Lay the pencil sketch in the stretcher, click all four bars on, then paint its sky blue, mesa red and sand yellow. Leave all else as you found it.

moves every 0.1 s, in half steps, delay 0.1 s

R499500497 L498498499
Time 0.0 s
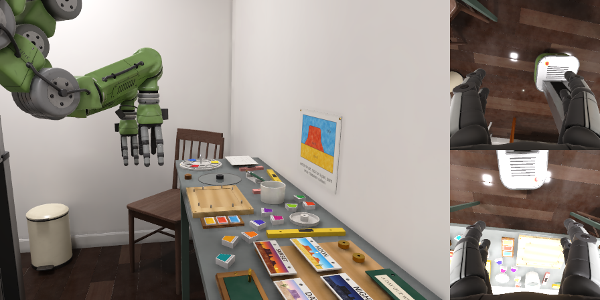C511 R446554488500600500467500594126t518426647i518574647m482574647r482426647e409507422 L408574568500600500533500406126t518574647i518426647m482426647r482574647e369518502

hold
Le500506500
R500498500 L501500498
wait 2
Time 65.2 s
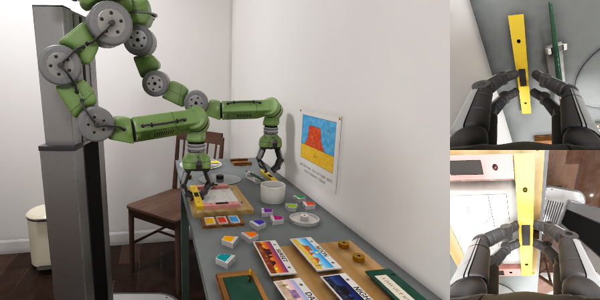C511 R476595522500600500402500480016t518486644i518518644m482518645r482485644e408531487 L546592598500600500400500493020t518518647i518482646m482482647r482517646e470523594

R498498499
R498492499
hold
hold
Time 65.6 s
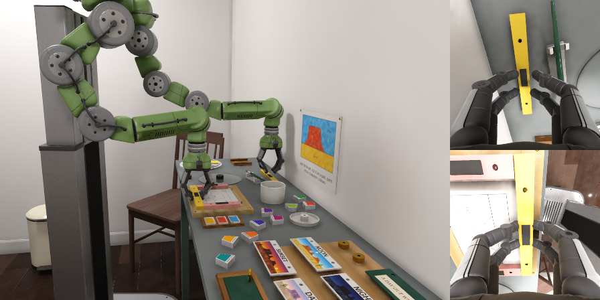C511 R476595522500600500402499480016t518485644i518518645m482518645r482485644e408531487 L547592598499600500400499493020t518518647i518482646m482482647r482517646e470523594

hold
hold
Rt500524488i500464481m500464481r500534481 L498500499500492500500t500505500i500494500m500494500r500506500
Rt500499500i500499500m500499500r500501500 L500504500500484500500t500506500m500493500r500507500
Ri500501500m500501500r500499500 L500512500501484498500
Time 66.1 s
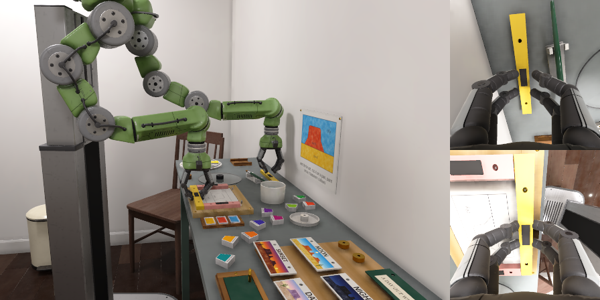C511 R476595522500600500402500480016t518485645i518518645m482518645r482485645e408531487 L547592598499600500400499491022t518519647i518481646m482482647r482518646e470523594

R498490499t500499499 L499522502501486498500
R501472498500502500500t500499499i500500499m500500499r500500499 L498530499
R504452495500504500500i500500499m500500499r500500499 L498530499
R524438481500512500500t500498501r500497500e517498513 L498518499e503500499
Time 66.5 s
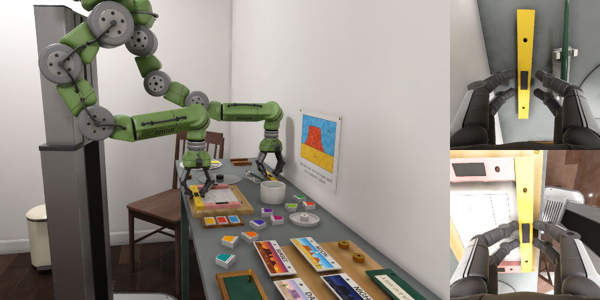C511 R476592522500600500402500480021t518483644i518520646m482520646r482483645e408530487 L547596598500600500402500481032t518524647i518476646m482476647r482524646e471523594

R547434466500520500500t500497501i500502501m500502501r500495501 L498504499500500500500
R567452452499528502500t500496501m500502501
R579474444497530501500t500496501i500502501r500496501
R587490438498530499500m500501501r500498501 L497500501
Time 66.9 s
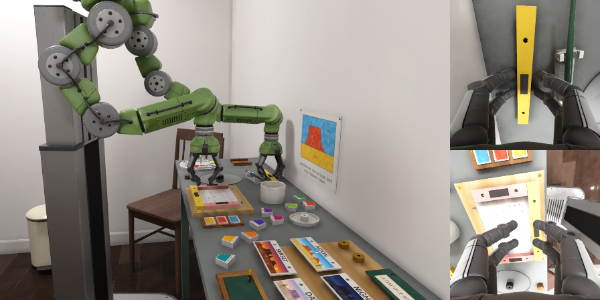C511 R485580516500600501400500493025t518480645i518522646m482521646r482480645e413528491 L547598598500600500402500481032t518524647i518476646m482475647r482524646e471523594

R588496437498530499500
R586498436498530499500t500499501r500499501
R585498433498530499500 L498498499
R577500426499532497500
